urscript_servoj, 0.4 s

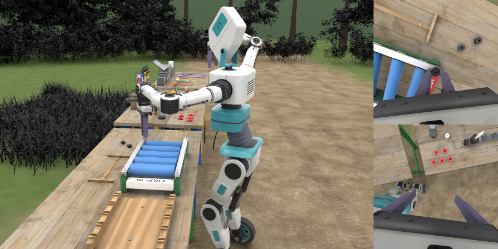R joints 9 130 19 96 -45 108 -162, 309 -403 427, 0 0 -100, 0 -100 0, 128. L joints 80 67 -77 107 88 -95 88, 431 346 120, 0 0 -100, 76 -65 0, 27. Torso joints 368. Base. Camera -497 1870 721, 39 -87 -29, -91 -41 1
servoj([0.1524, 2.2699, 0.3253, 1.6790, -0.7807, 1.8912, -2.8346]) # right
rq_move(0) # right
servoj([1.3937, 1.1712, -1.3352, 1.8638, 1.5275, -1.6633, 1.5394]) # left
rq_move(202) # left
set_torso([0.368])
set_base([0.000, 0.000, 0.0000])

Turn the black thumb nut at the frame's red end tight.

servoj([0.1501, 2.2720, 0.3271, 1.6757, -0.7794, 1.8921, -2.8356]) # right
servoj([1.4146, 1.1721, -1.3590, 1.8623, 1.5314, -1.6560, 0.6425]) # left
rq_move(255) # left
set_base([0.000, 0.000, 0.0001])
